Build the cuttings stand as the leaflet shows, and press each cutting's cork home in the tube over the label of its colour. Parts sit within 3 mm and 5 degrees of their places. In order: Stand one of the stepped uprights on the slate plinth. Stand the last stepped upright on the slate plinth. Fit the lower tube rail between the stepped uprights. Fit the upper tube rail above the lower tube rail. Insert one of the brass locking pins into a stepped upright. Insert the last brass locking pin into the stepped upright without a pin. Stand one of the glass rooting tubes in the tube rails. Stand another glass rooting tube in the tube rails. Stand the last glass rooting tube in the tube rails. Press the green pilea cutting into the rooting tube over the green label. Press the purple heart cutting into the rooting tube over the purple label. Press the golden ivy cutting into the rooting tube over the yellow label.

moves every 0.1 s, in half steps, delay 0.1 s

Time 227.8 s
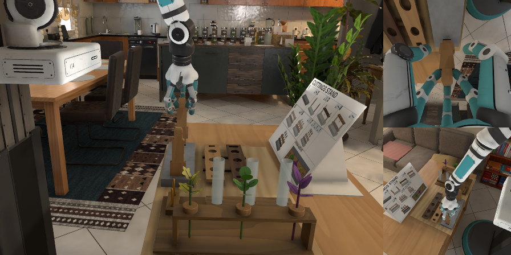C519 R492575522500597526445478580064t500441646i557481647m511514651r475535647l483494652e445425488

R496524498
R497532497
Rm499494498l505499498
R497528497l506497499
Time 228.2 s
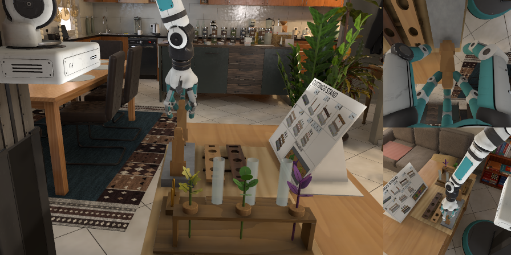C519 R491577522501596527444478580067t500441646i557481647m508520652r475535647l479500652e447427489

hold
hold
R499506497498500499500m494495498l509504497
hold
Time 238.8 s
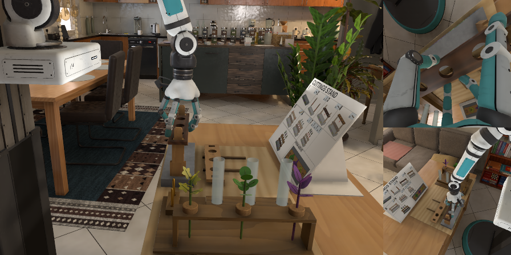C519 R492586494498600500600502499053t500464646i603465637m519528646r481528646l399466638e452430484

R498552499
R496544498m500479493r500477492l506504504
R496532498
R499516497
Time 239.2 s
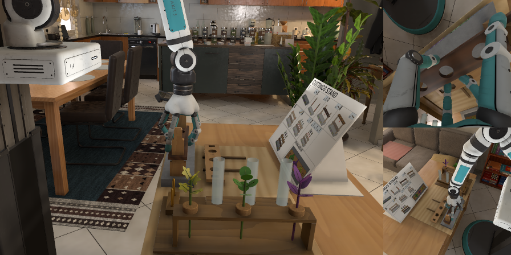C519 R492597494498600500600502499053t500464646i603465637m519528646r481528646l399466638e460438486

hold
hold
hold
Rt500514494i499501501m498491497r502489496l503502502
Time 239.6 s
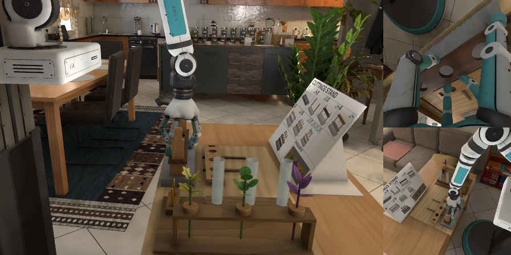C519 R492599494498600499600502499053t500464646i603465637m519528646r481528646l400466639e462440486

Rt500499500i501500500m500499500r500499500l499500500
Rm501500500r499500500l500500501
R496498498m501500500r499500500l501501500
Rt500500499m501500500r499500500l499500499
Rm502500500r499500500l502501501
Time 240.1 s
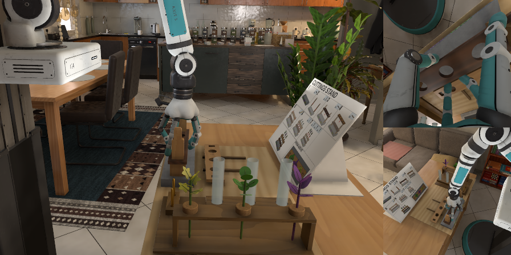C519 R492599494498600500600502499057t500462647i603465637m519530646r480530646l399465639e462440486

Rt500496500m504504500r496504500l499500499
Rt500491501i502500499m508508500r492508500l495500496
Rt500489501i508499493m511511500r489512500l489499491
Rt500489500m508510500l488499491
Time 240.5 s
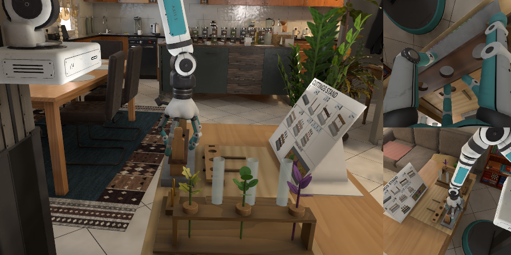C519 R492599494498600499600502499071t500455647i604465637m525535646r475535647l400466639e462440487

Rt500490500i507498494m506508500r494508500l489498490
Rt500494500i504499496l495499496
Ri502499498l496498496
hold
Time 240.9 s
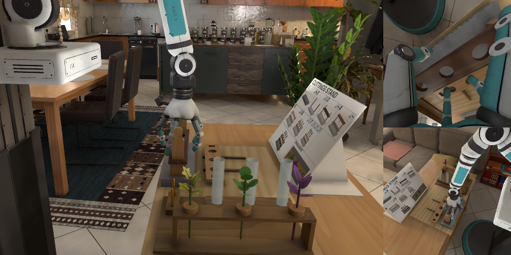C519 R492599494498600500600502499094t500445647i611464630m532544646r468544647l391465633e462440486

Ri501500499
Rl496499496
R499482497
R499452497
R498422499
R498400499
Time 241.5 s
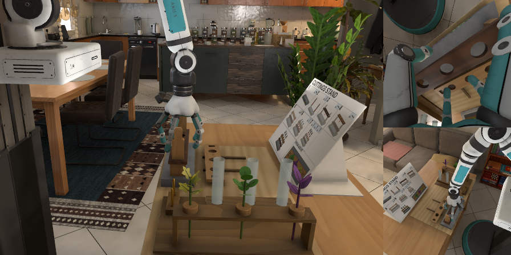C519 R492595494498600500600502499095t500444647i612464629m533545646r467545647l390464632e459436486

R509396500
R526402501
R553432504
R584474510
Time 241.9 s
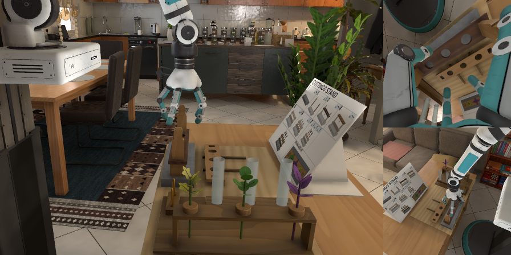C519 R494574494499600500600501499095t500444647i612464629m533545646r467545647l390465632e444424482

R602512514500500500500
R604532513501502498500
R586552509
R557576504
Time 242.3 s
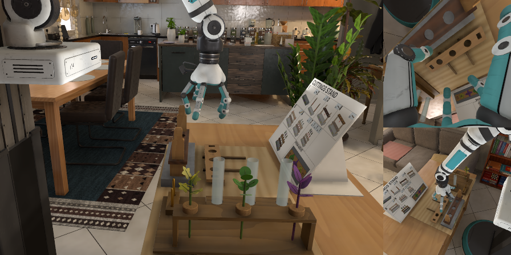C519 R514574496498600500600502498095t500444647i612464629m533545646r467545647l390465632e454431483

R528596502
R509604500
R499596497
R496576498
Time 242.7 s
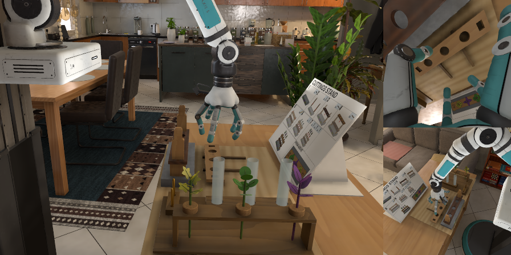C519 R523593497498600500600502498095t500444647i612464629m533545646r467545647l390465632e467446485

R496548498
R496520498
hold
hold
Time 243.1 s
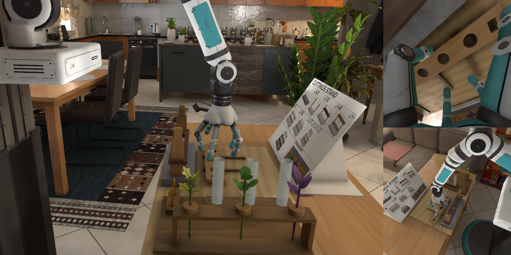C519 R523605497499600500600501498095t500444647i612464629m533545646r467545647l390465632e472454487

hold
R501522498501498498500
R503546499
R501550498499500497500
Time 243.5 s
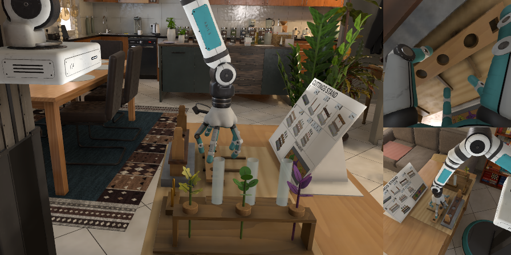C519 R523608497499600500600501499095t500444647i612464629m533545646r467545647l390465632e473455487

R501536498
R498518499
hold
hold
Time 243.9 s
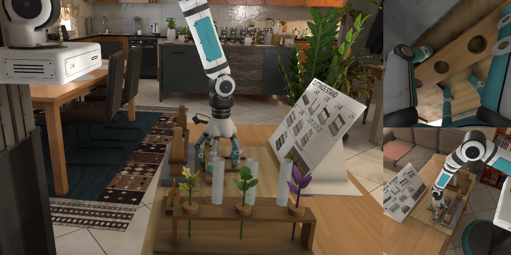C519 R523615497500600500600500498095t500444647i612464629m533545646r467545647l390465632e476462487

hold
Rt500504500m498497500r502497500l497499497
Rt500507500m496494500r504494500
Rt500510500m494492500r506492500
Rt500500499m493491500r507491500
Rt500497500m493491500r507491500
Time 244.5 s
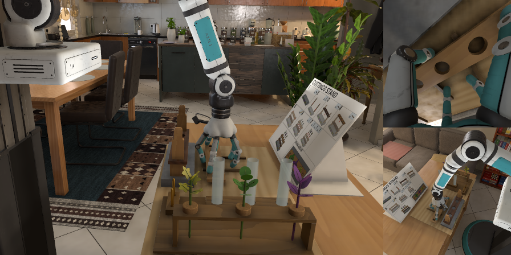C519 R523615497501600500600499499083t500451647i612464629m529540646r471540647l389464631e476462488

Rm493491500r507491500
Rm493491500r507491500
Rm493491500r507490500
Rt500504499m499499499r501498499l498499498
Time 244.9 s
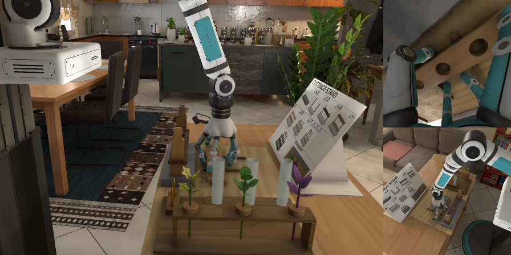C519 R523615497501600500600499499066t500448647i612464629m521529647r479529647l389464631e476462488

Rt500515497i498501502m496494497r504494496l500499500
Rt500503500i501500500m499498500r502498500l498499498
hold
Rt500504500i500499500m499499500r501499500
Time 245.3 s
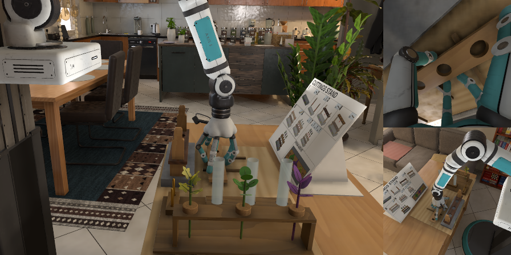C519 R523615497501600500600499499052t500456646i612464630m517524645r483524645l389464631e476462488

Rt500518495i495501504m494491495r506491495l501501501
Rt500527490i494502505m489484490r511485490l505502504
Rt500525490i494502505m489483490r511483490l507502506
Rt500525490i494502505r510482490l506502505
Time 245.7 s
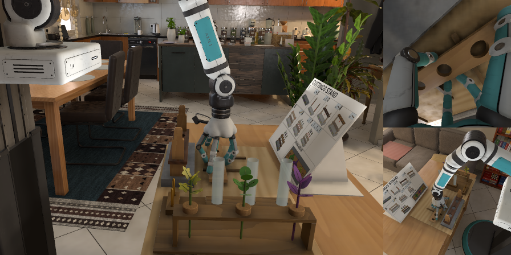C519 R523615497501600500600499499048t500458646i609464632m515523645r486523645l391465633e476462488

Ri494502505r508482491l504501503
Ri494502505m492483492l504501503
Ri494502505r507482492
hold
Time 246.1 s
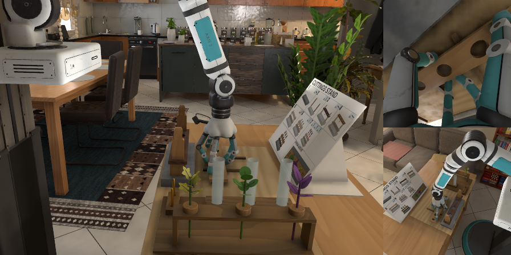C519 R523615497501600500600499499046t500458646i606466635m513522644r487522645l395466636e476462488

R497486497
R497466497i494502504m493482491r507482490l505502503
R498444499
R498430499
